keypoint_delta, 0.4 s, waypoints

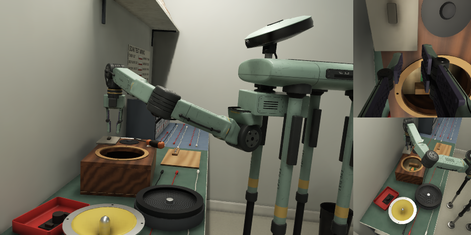R -257 263 1278, 0 100 0, 100 0 0, 27. Base. Camera 462, 1 15 99, 100 -7 0

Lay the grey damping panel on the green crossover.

R471498560497499502497500502 B500500500
